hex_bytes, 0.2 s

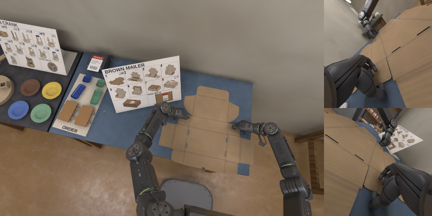R 466 1095 279, -15 99 7, -90 -17 40, 22, tips 13 14 92, 14 61 91, 5 37 62, -8 34 55, -18 33 50. L 131 1096 349, 16 99 0, -99 16 0, 22, tips 13 -15 91, 14 -61 91, 5 -37 62, -9 -34 56, -18 -33 50. Base. Camera 1098, 1 93 36, 100 -1 0

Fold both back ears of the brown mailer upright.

8028067F67EA7FB7FFB308008008008008008008008008008008008008008008008047FB7F48137FC7FDB30800800800800800800800800800800800800800800800800800800
